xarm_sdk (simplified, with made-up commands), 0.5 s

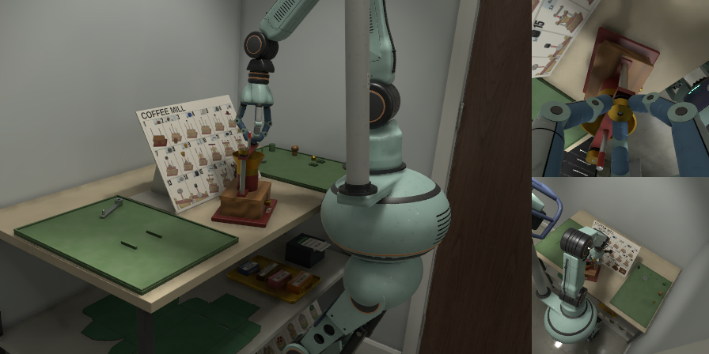R 285 97 204, -7 16 -99, -97 -26 2, 21, tips 0 -18 145, 15 10 145, -17 10 147. Base. Camera -533 1267 563, 52 -79 -32, -82 -56 6
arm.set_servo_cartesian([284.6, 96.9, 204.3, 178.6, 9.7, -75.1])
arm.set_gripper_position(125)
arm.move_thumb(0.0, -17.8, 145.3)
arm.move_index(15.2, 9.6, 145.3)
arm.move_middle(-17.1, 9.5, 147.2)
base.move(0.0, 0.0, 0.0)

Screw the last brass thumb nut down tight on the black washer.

arm.set_servo_cartesian([284.1, 97.6, 203.5, 187.1, 6.9, -20.6])
arm.set_gripper_position(172)
arm.move_thumb(0.0, -21.3, 145.4)
arm.move_index(18.5, 11.3, 145.4)
arm.move_middle(-20.4, 11.5, 147.3)
base.move(0.0, -0.1, 0.0)
